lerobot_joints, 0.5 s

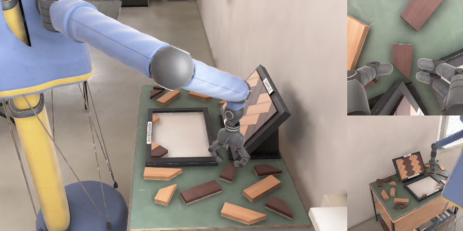R joints 87 68 -119 99 -58 -6 -11, 633 -569 82, 0 1 -100, -66 75 1, 48, tips 0 -36 159, 15 34 160, -15 34 160. Torso joints 847. Base. Camera 20 -1576 1094, 28 78 -55, 94 -34 0
{"j1.pos": 86.9, "j2.pos": 67.7, "j3.pos": -119.1, "j4.pos": 98.7, "j5.pos": -58.1, "j6.pos": -5.6, "j7.pos": -11.3, "grip.pos": 31, "thumb_x.pos": 0.0, "thumb_y.pos": -36.0, "thumb_z.pos": 158.7, "index_x.pos": 15.2, "index_y.pos": 33.9, "index_z.pos": 159.6, "middle_x.pos": -15.2, "middle_y.pos": 34.5, "middle_z.pos": 160.0, "t1.pos": 846.9, "forward.pos": 0.0, "left.pos": 0.0, "turn_left.pos": 0.0}

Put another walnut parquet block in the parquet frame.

{"j1.pos": 86.7, "j2.pos": 67.1, "j3.pos": -119.1, "j4.pos": 97.5, "j5.pos": -58.1, "j6.pos": -5.6, "j7.pos": -12.3, "grip.pos": 31, "thumb_x.pos": 0.0, "thumb_y.pos": -35.3, "thumb_z.pos": 158.7, "index_x.pos": 15.2, "index_y.pos": 33.5, "index_z.pos": 159.6, "middle_x.pos": -15.2, "middle_y.pos": 34.9, "middle_z.pos": 160.0, "t1.pos": 846.9, "forward.pos": 0.0, "left.pos": 0.0, "turn_left.pos": 0.0}
